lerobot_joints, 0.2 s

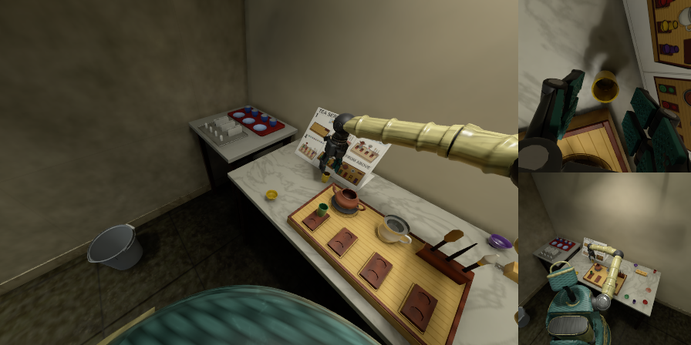R joints 103 23 67 81 -75 -75 28, 860 -44 100, 0 0 -100, 42 -91 0, 56. Torso joints 619. Base. Camera 128 31 654, 69 28 -67, 38 -93 0
{"j1.pos": 103.2, "j2.pos": 23.2, "j3.pos": 67.2, "j4.pos": 80.7, "j5.pos": -74.7, "j6.pos": -75.0, "j7.pos": 28.1, "grip.pos": 50, "t1.pos": 618.7, "forward.pos": 0.0, "left.pos": 0.0, "turn_left.pos": 0.0}

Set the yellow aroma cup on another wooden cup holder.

{"j1.pos": 102.2, "j2.pos": 22.9, "j3.pos": 66.8, "j4.pos": 80.5, "j5.pos": -75.3, "j6.pos": -74.1, "j7.pos": 28.2, "grip.pos": 50, "t1.pos": 619.4, "forward.pos": 0.0, "left.pos": 0.0, "turn_left.pos": 0.0}
